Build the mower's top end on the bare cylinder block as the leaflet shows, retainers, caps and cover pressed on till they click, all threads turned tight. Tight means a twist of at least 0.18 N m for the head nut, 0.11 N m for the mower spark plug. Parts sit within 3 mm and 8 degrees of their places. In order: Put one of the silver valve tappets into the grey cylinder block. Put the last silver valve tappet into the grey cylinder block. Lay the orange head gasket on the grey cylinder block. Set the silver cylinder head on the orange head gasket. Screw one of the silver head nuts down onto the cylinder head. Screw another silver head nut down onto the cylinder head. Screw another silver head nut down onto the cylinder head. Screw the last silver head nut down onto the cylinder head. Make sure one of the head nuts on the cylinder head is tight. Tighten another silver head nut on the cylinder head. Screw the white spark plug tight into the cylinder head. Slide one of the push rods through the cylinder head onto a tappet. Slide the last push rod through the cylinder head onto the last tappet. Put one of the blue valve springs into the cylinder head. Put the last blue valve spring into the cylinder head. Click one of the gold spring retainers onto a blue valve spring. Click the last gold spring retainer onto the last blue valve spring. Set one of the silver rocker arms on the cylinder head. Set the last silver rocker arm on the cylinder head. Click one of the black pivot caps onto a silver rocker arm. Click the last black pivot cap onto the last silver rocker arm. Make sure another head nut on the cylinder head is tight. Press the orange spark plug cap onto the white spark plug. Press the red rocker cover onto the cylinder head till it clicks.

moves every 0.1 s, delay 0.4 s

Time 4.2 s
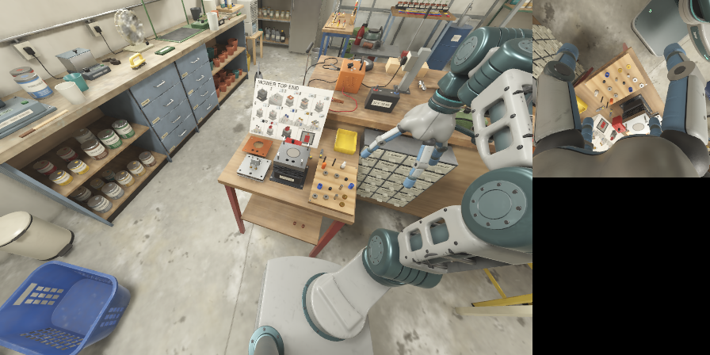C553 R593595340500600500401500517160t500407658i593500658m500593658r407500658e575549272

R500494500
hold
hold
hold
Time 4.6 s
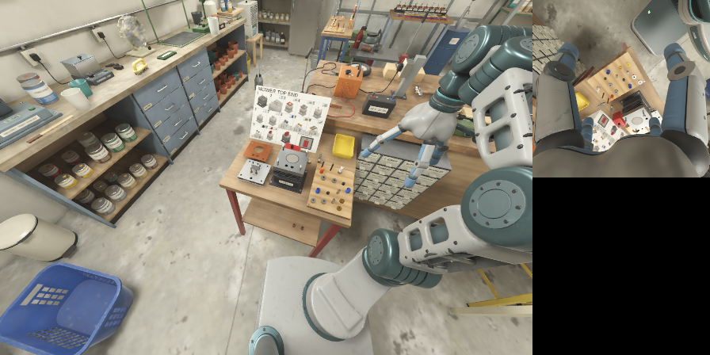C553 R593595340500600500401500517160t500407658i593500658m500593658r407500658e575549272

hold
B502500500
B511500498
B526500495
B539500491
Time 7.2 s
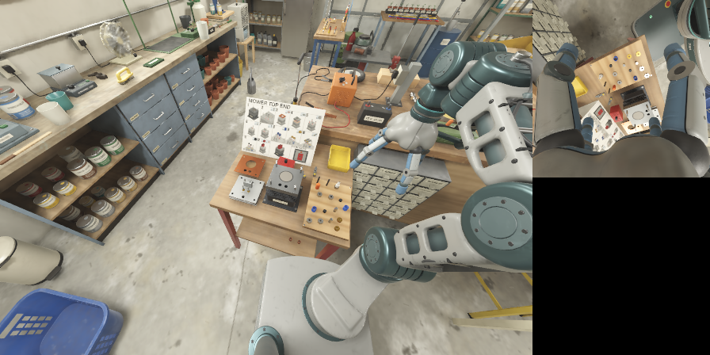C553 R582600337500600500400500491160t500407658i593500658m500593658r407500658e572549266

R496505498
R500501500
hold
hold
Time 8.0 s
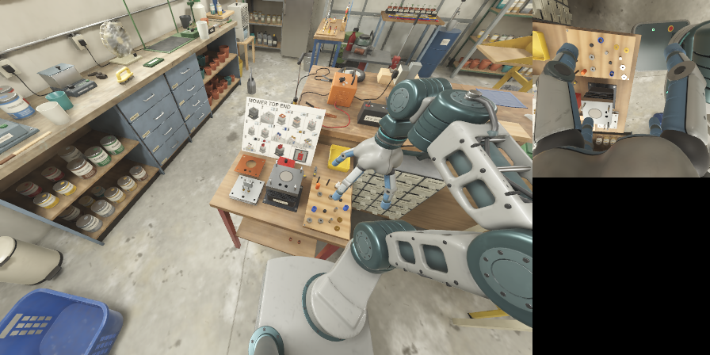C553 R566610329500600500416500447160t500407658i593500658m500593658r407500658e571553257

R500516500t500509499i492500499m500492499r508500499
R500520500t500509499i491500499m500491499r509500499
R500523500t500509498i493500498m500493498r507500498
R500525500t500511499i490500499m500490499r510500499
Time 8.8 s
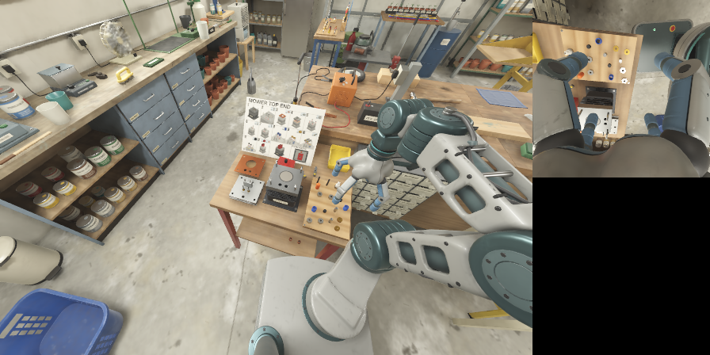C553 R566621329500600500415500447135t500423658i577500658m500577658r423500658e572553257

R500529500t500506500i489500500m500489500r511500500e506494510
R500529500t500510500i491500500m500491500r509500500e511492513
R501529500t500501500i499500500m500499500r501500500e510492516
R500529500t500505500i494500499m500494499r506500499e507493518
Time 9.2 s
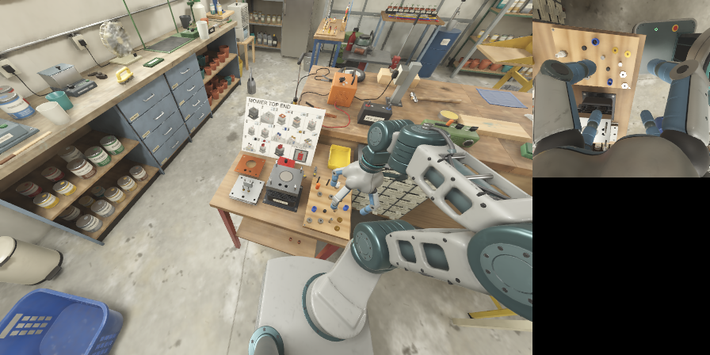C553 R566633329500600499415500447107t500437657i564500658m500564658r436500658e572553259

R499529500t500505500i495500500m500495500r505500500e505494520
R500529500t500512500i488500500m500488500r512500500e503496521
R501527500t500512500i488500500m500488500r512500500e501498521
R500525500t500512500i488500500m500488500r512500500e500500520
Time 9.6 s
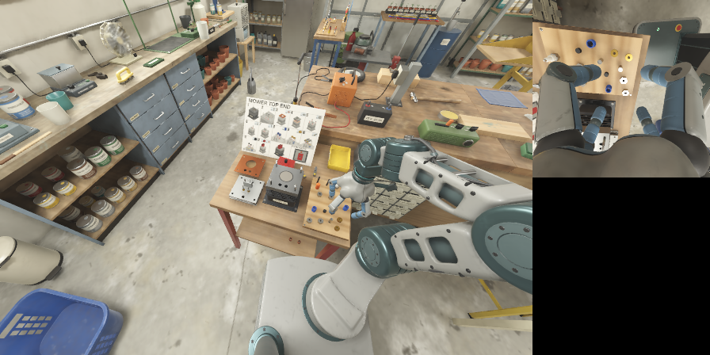C553 R566646329500600499415500447088t500446657i553500658m500553658r447500658e575550265

R500522500t500512500i488500500m500488500r512500500e500501518
R500519500t500512500i488500500m500488500r512500500e500502516
R500516501t500512500i488500500m500488500r512500500
R500513500t500501499i497500499m500497499r503500499
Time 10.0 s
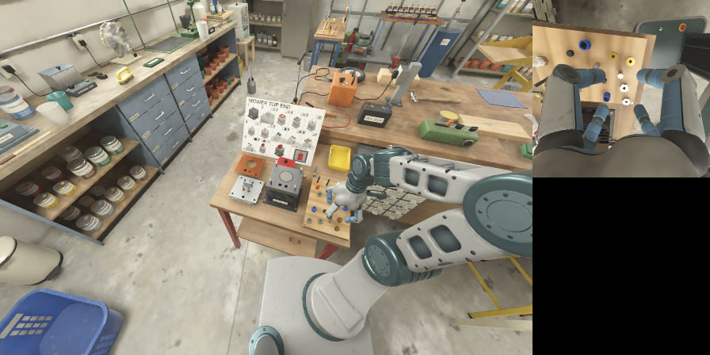C553 R566659329500600499415500447069t500456657i544500657m500544657r456500657e576548275

R500510500t500504498i493500497m500493497r507500497
R500506500t500501500i499500500m500499500r501500500
R500503500t500505500i494500499m500494499r506500499
Rt500506499i493500498m500493498r507500498
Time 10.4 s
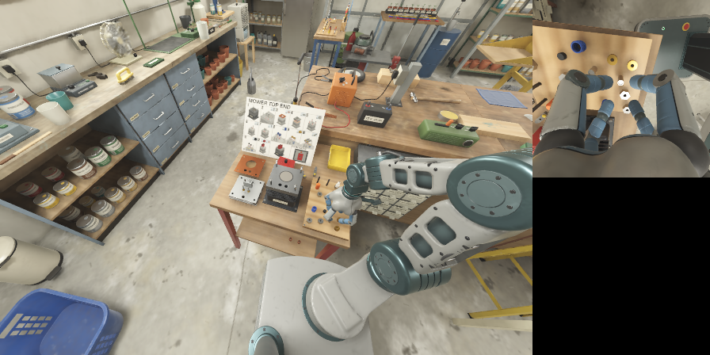C553 R566668329500600500415500447040t500471657i530500658m500530658r470500658e576549283

hold
Rt500499501i502500501m500502501r498500501
R500501500t500500502i501500503m500501503r499500503
R500506500t500499500i502500501m500502501r498500501e502504503
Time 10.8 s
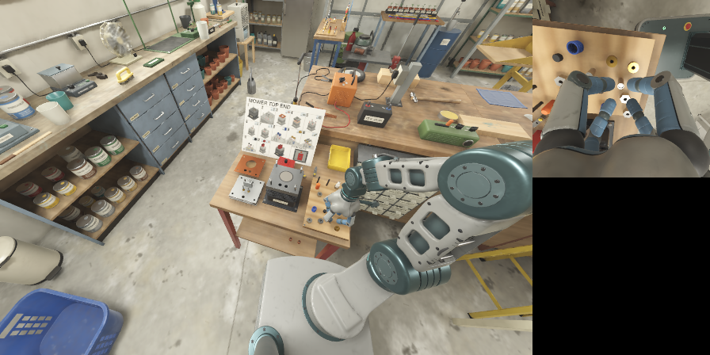C553 R566671329500600500415500447033t500474657i525500656m500525656r475500656e575549285

R500512501t500503500i499500501m500499501r501500501e501507508
R500515500i498500499m500498499r502500499e499507511
R499516501t500505499i494500498m500494498r506500498e498507512
R500512500t500499500i500500501m500500501r500500501e499506508
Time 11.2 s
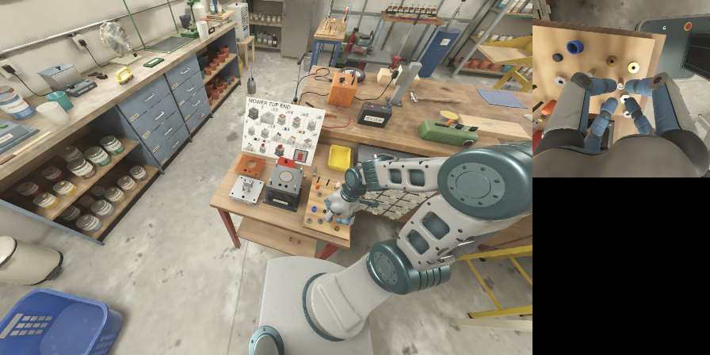C553 R566671329500600500415500447027t500477657i522500656m500522656r478500656e575549285

R500508499t500502499i496500499m500496499r504500499e500506503
R500504500t500499501i502500501m500502501r498500501e500502501
R500501500t500503499i497500498m500497498r503500498e500500500
Rt500500501i501500501m500501501r499500501e500499500
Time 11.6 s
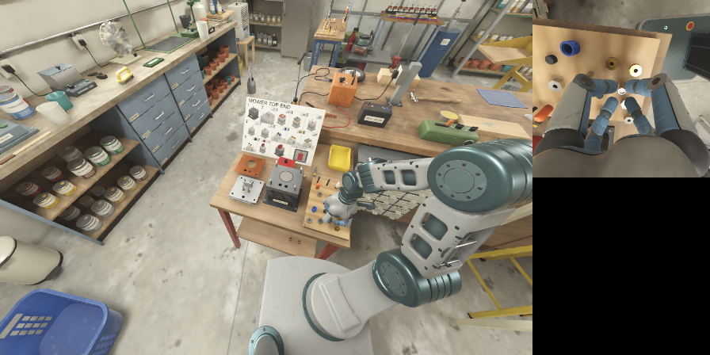C553 R566677329500600499415500447021t500480657i520500656m500520656r480500656e575552290

Rt500501500i498500500m500498500r502500500
Rt500502501i499500502m500499502r501500502
Rt500503500i498500501m500498501r502500501
Rt500504501i497500501m500497501r503500501
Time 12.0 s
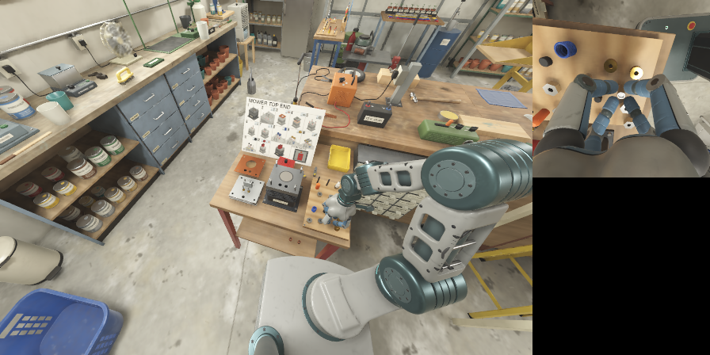C553 R566679329500600500415500447019t500481657i519500656m500519656r481500656e575554291

Rt500504500i496500500m500496500r504500500
Rt500504500i495500500m500495500r505500500
Ri495500500m500498500r505500500
Ri498500499m500497499r502500499
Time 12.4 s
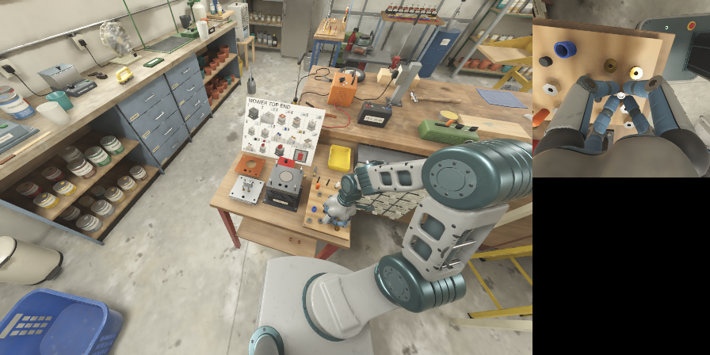C553 R566679329500600500415500447015t500483657i517500657m500517657r483500657e575553291

Rt500504498i494500496m500493496r507500496
Rt500507496i489500493m500488493r511500493
Rt500508495i488500493m500487493r512500493
Rt500507496m500489494
hold
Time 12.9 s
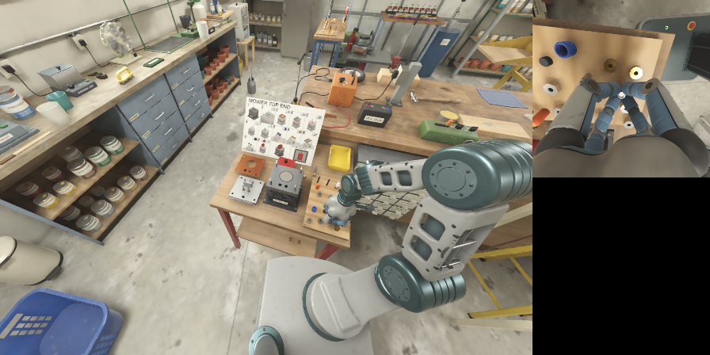C553 R566679329500600500415500447010t500486658i514500658m500515658r485500658e575553291

Ri490500495
hold
R500499500
R498491501
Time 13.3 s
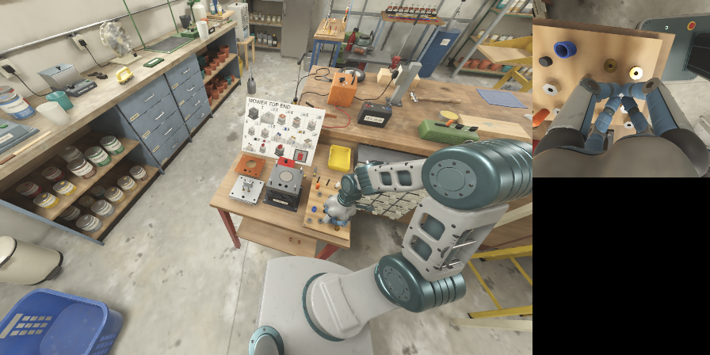C553 R566679329500600500415500447007t500487657i513500657m500514657r487500657e575553291

R494481503
R485472508
R476466513
R468460517
R464457519
R462457520
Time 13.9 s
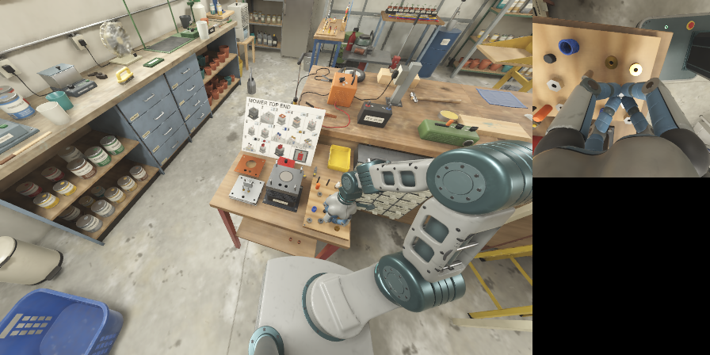C553 R565675330500600500415500447007t500487657i513500657m500514657r487500657e575552288

R460458521
R459459522
R458461522
R457463523
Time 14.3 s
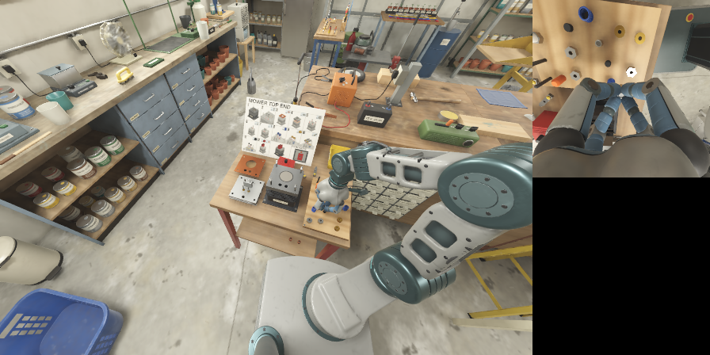C553 R553659337500600500415500447007t500487657i513500657m500514657r487500657e574549283

R455468524
R452482526
R453499525
R466520518e475511527
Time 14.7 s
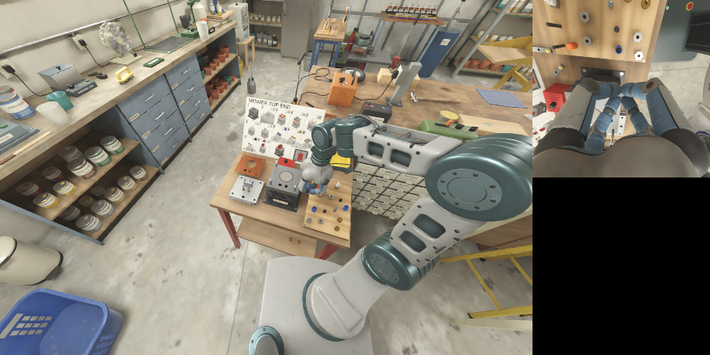C553 R536641345500600500415500447007t500487657i513500657m500514657r487500657e569549287

R482535510e484512519
R494534504
R498524501
R500513500
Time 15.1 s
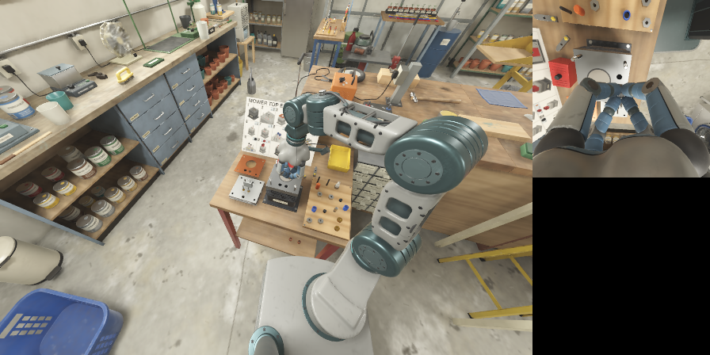C553 R516633356500600499415500447007t500487657i513500657m500514657r487500657e558551300

R501504499
hold
hold
R500500500
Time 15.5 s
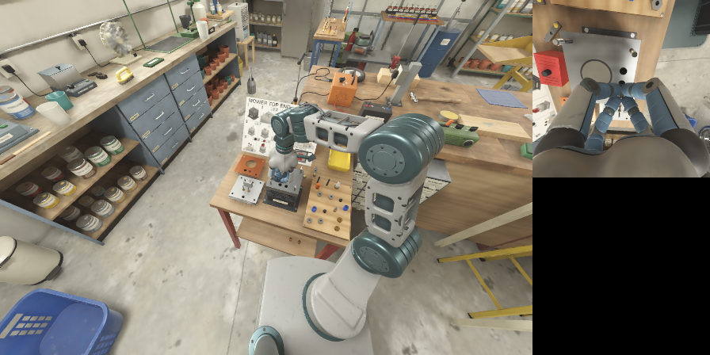C553 R511645358500600499415500447007t500487657i513500657m500514657r487500657e553554306

R499502500
R499504500
R499505499
R500505499
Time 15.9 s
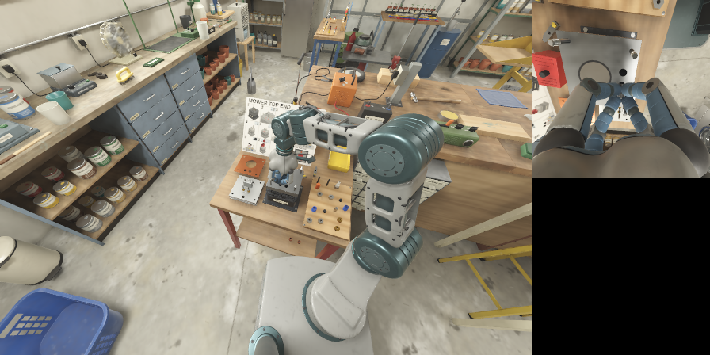C553 R511646358500600500415500447007t500487657i513500657m500514657r487500657e552555306

R500505500
R500505500
R500505500
R500505500
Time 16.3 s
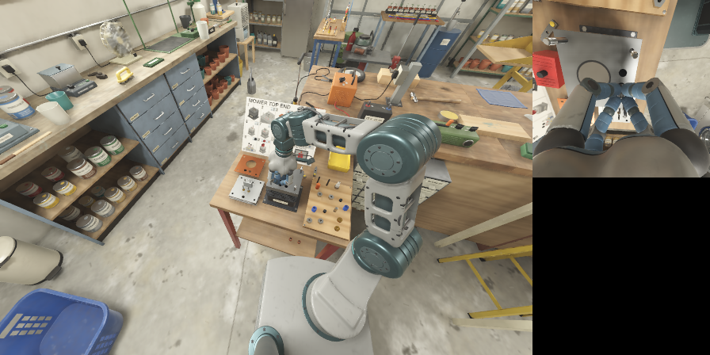C553 R511648358500600500415500447007t500487657i513500657m500514657r487500657e552555306

R500505500
R500505500
R500505500
R500505500
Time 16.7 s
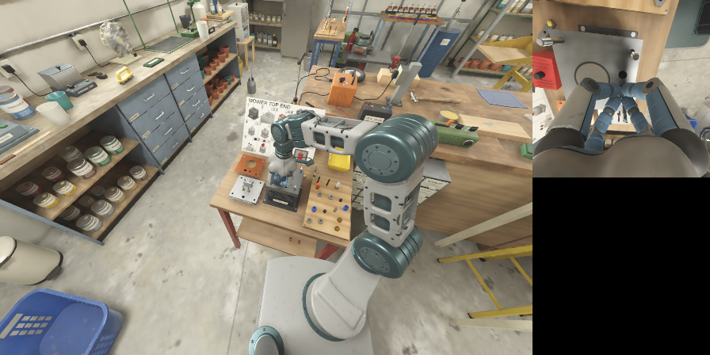C553 R511650358500600500415500447007t500487657i513500657m500514657r487500657e551555307

hold
R500500500
hold
hold
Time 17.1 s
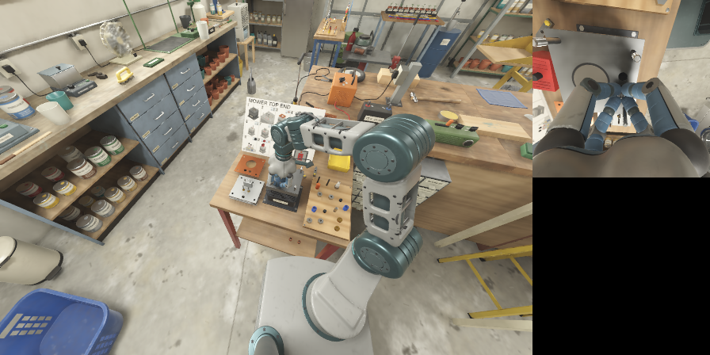C553 R511652358500600500415500447007t500487657i513500657m500514657r487500657e551556307

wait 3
R500499500t500505498i492499496m500491496r508499496
Rt500502499i497500498m500497498r503500498
R500499500t500499500i501500500m500501500r499500500
R500499500t500497500i503500500m500503500r497500500
Rt500495500i505500500m500505500r495500500
Rt500494500i506500500m500506500r494500500
Rm500504500r496500500
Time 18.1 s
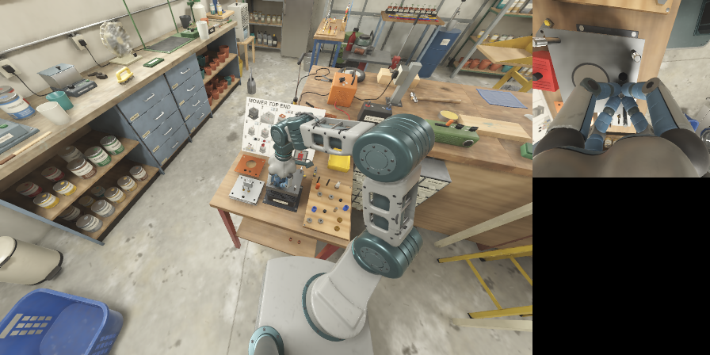C553 R511652358500600500415500447009t500487657i514500657m500514657r486500657e551556308

hold
R500498500
R501489500500501500500
R501476500500503500500t500499500m500501500r499500500
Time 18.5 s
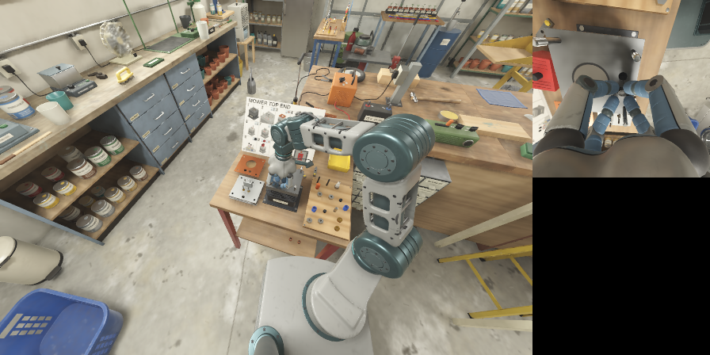C553 R511652358500600500415500447020t500481657i519500657m500519657r481500657e551556307

R503460499500506500500
R508450498500510500500
R522449495500513500500
R537457491500515500500i501500500m500501500r499500500
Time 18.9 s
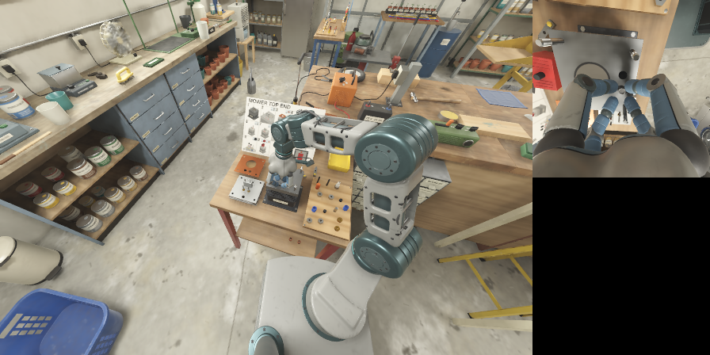C553 R511649358500600500415500448022t500479657i521500657m500520657r480500657e551555307

R551482487499516500500
R558509485499517500500
R558528486499518499500
R554537487500517499500t500499500i501500500m500501500r499500500
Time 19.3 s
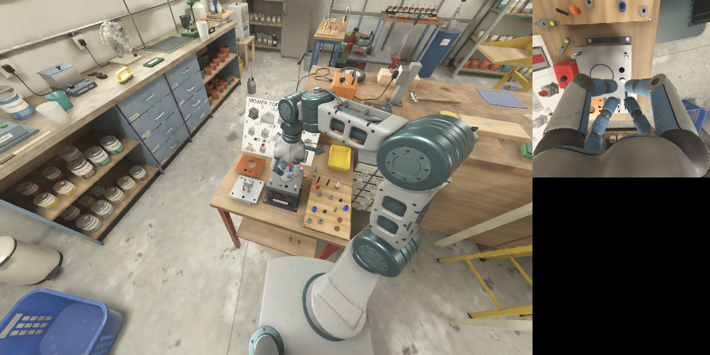C553 R517629357500600501408500462024t500478657i521500657m500521657r479500657e558551300

R551542487500517500500
R549544487500517500500
R548546488500516499500
R545546489500515499500t500499500
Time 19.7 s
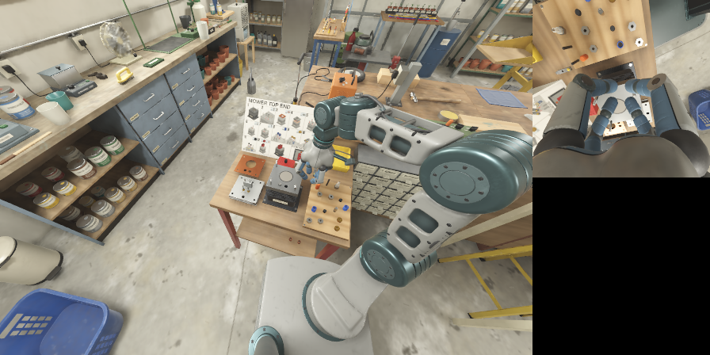C553 R541634351500600500401500486025t500478657i522500657m500522657r478500657e569549289

R541544490500513500500
R536540491501511500500i501500500
R523533494501507499500e507509510
R509524498
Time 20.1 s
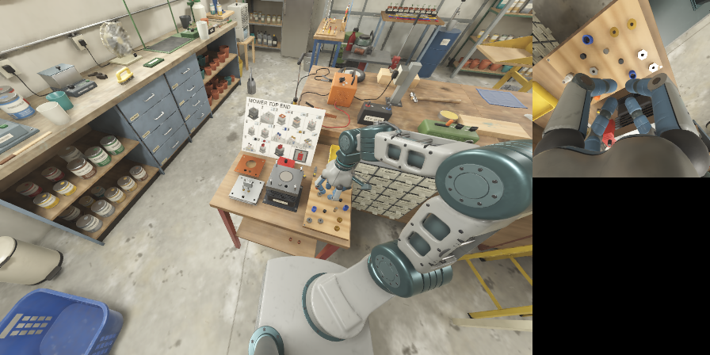C553 R562653345500600499401500511026t500478657i523500657m500523657r477500657e575549286

R502512499500501500500
hold
hold
hold
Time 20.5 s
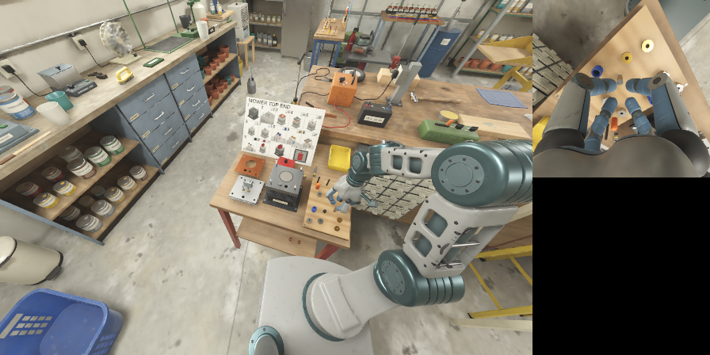C553 R574669342500600500403500524027t500477657i523500657m500523657r477500657e578553291

R500507501
R500513501t500503499i495500498m500495498r505500498
R500516500t500503500i497500500m500497500r502500500
R500515500t500502499i497500499m500497499r503500499
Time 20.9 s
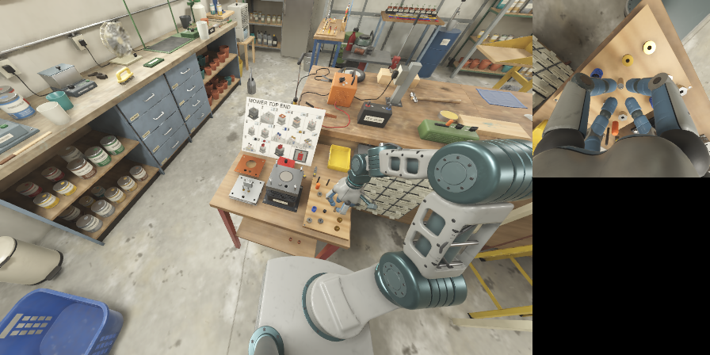C553 R575671342500600500403500525027t500477657i523500657m500523657r477500657e578554293

R500511500t500502501i499500501m500499501r501500501
R500508500t500501499i498500499m500498499r502500499
Rt500501501i499500501m500500501r500500501
Rt500502499i497500499m500497499r503500499
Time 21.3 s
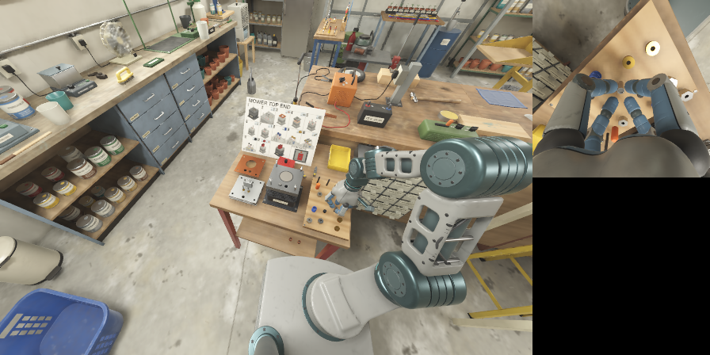C553 R575677342500600500403500525022t500479657i521500656m500520656r480500656e578555296

Rt500498501i502500501m500502501r498500501
Rt500502499i497500499m500496499r503500499
Rt500503501i497500501m500497501r502500501
Ri497500501r503500501
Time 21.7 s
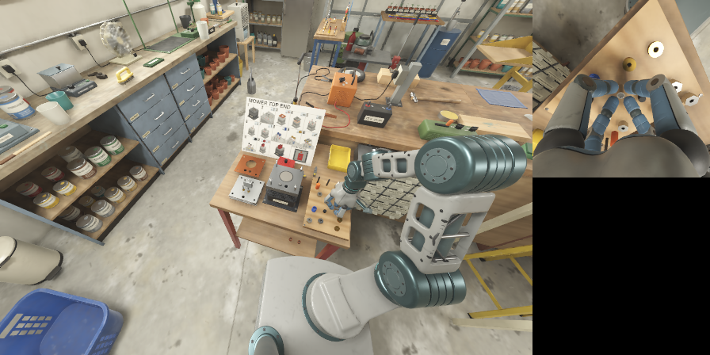C553 R575679342500600500403500525019t500481657i519500657m500519657r481500657e578557299

Rt500503501i497500501m500497501r503500501
Rt500505500i496500500m500496500r504500500
Rt500505500i495500500m500495500r505500500
Rt500501500i499500500m500499500r501500500
Rt500503498i495500497m500494497r505500497
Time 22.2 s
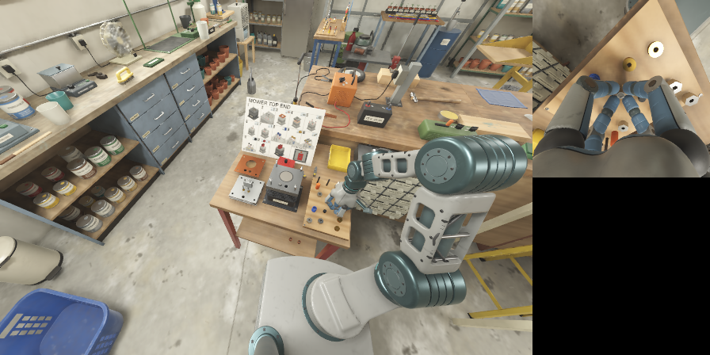C553 R575679342500600500403500525014t500483657i516500657m500516657r483500657e578557299

Rt500507496i490500494m500489494r510500494
Rt500509495i487500493m500487492r512500493
Ri488500494
Ri489500494m500488493
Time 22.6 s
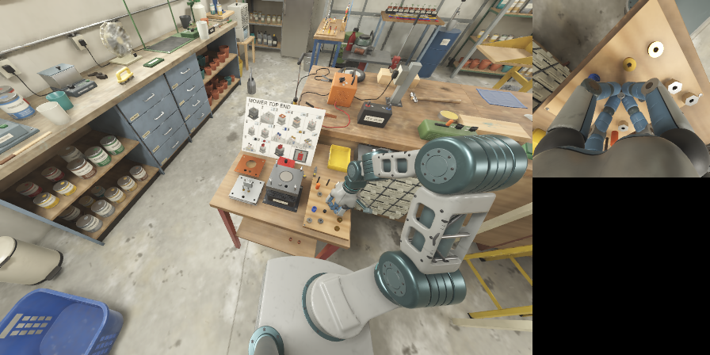C553 R575679342500600500403500525010t500486659i515500658m500514659r485500658e578557299

Rt500507496
Rm500488494
hold
R500494500500501500500
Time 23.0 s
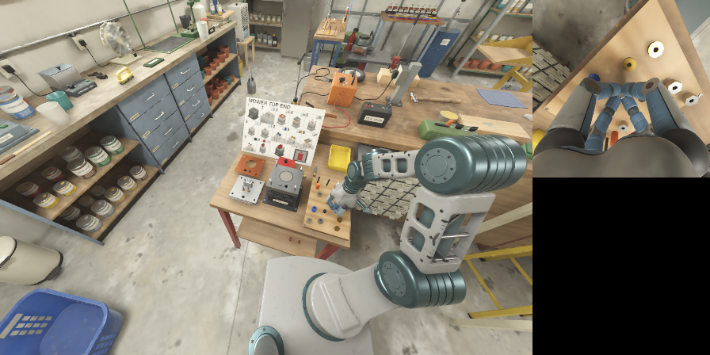C553 R575679342500600500403500525008t500486657i513500657m500513657r486500657e578557299

R500484500500502500500
R495471501500506500500
R486459503500511500500
R475453506500516500500
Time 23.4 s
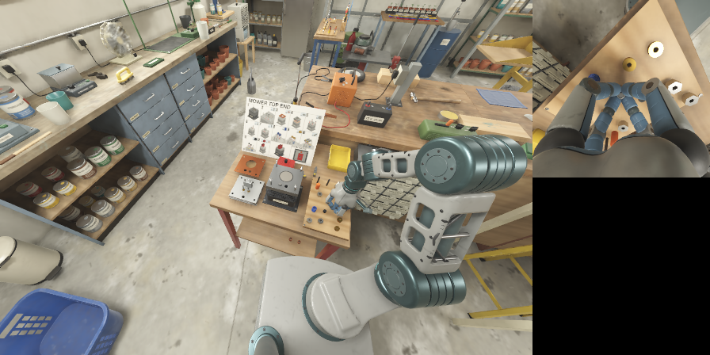C553 R575679342500600500403500525008t500486657i513500657m500513657r486500657e578557299

R465452509500520500500
R456454511499522500500
R450457512499523500500
R447462513500524500500
